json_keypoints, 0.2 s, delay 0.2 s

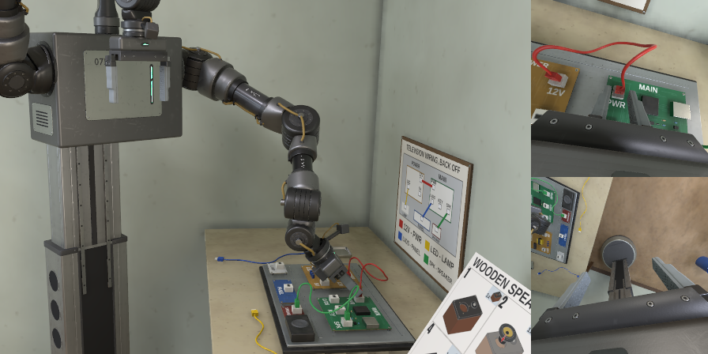R 373 -101 544, 0 0 -100, 0 -100 0, 110. L 605 367 63, 41 56 -72, 81 -59 0, 30. Base. Camera 1452 -747 640, -71 67 -21, 68 73 2
{"right": {"points": [373.5, -101.5, 664.4, 373.3, -36.4, 544.4, 373.3, -166.4, 544.4]}, "left": {"points": [556.5, 300.1, 149.4, 625.5, 352.7, 62.8, 585.3, 382.0, 62.8]}, "base": [0.0, 0.0, 0.000]}

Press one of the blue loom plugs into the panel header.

{"right": {"points": [373.2, -101.7, 664.4, 373.0, -36.6, 544.5, 373.1, -166.6, 544.4]}, "left": {"points": [520.9, 303.4, 190.2, 583.9, 353.6, 97.8, 548.3, 387.5, 105.4]}}
